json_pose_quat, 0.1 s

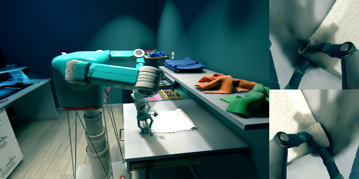R 367 -153 778, 23 0 -97, -96 -18 -23, 25, tips 0 -19 123, 96 0 109, 0 19 123, -97 0 108. L 381 61 776, 23 0 -97, 96 -19 23, 26, tips 0 19 123, 93 0 111, 0 -20 123, -96 0 108. Base. Camera 267 -899 1298, 4 94 -33, 100 -5 -3
{"right": {"position": [0.367, -0.153, 0.778], "rotation": [0.073, -0.764, 0.635, -0.089], "gripper": 0.025, "thumb": [0.000, -0.019, 0.123], "index": [0.096, 0.000, 0.109], "middle": [0.000, 0.019, 0.123], "ring": [-0.097, 0.000, 0.108]}, "left": {"position": [0.381, 0.061, 0.776], "rotation": [0.074, 0.766, 0.633, 0.089], "gripper": 0.026, "thumb": [0.000, 0.019, 0.123], "index": [0.093, 0.000, 0.111], "middle": [0.000, -0.020, 0.123], "ring": [-0.096, 0.000, 0.108]}, "base": [0.000, 0.000, 0.000]}

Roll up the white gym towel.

{"right": {"position": [0.365, -0.152, 0.770], "rotation": [0.080, -0.763, 0.635, -0.095], "gripper": 0.024}, "left": {"position": [0.380, 0.061, 0.768], "rotation": [0.080, 0.765, 0.632, 0.095], "index": [0.096, 0.000, 0.109]}}
